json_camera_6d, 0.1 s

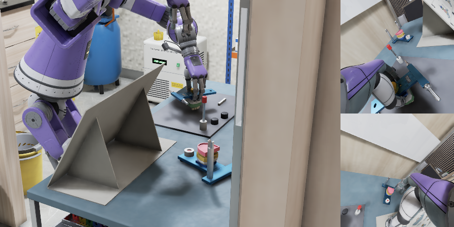R 28 -262 1698, 1 91 40, 44 36 -82, 72, tips 15 3 125, 24 90 126, 7 90 125, -10 40 66. L 82 -67 1974, -1 92 40, -41 -37 83, 38, tips 16 -20 124, 23 -74 125, 7 -74 126, -10 -44 56. Base. Camera 798, 0 -92 -40
{"right": {"position": [0.028, -0.262, 1.698], "rotation": [0.898, -0.184, 0.400, 0.441, 0.361, -0.822], "gripper": 0.072, "thumb": [0.015, 0.003, 0.125], "index": [0.024, 0.090, 0.126], "middle": [0.007, 0.090, 0.125], "ring": [-0.010, 0.040, 0.066]}, "left": {"position": [0.082, -0.067, 1.974], "rotation": [-0.910, 0.154, -0.384, -0.414, -0.370, 0.832], "gripper": 0.038, "thumb": [0.016, -0.020, 0.124], "index": [0.023, -0.074, 0.125], "middle": [0.007, -0.074, 0.126], "ring": [-0.010, -0.044, 0.056]}, "base": [0.000, 0.000, 0.000]}

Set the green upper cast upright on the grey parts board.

{"right": {"position": [0.028, -0.262, 1.698], "rotation": [0.898, -0.184, 0.400, 0.441, 0.361, -0.822], "gripper": 0.072, "thumb": [0.015, 0.003, 0.125], "index": [0.024, 0.090, 0.126], "middle": [0.007, 0.090, 0.125], "ring": [-0.010, 0.040, 0.066]}, "left": {"position": [0.081, -0.063, 1.976], "rotation": [-0.909, 0.152, -0.388, -0.416, -0.371, 0.830], "gripper": 0.023, "thumb": [0.019, -0.051, 0.115], "index": [0.022, -0.058, 0.122], "middle": [0.006, -0.056, 0.119], "ring": [-0.010, -0.044, 0.056]}, "base": [0.000, 0.000, 0.000]}
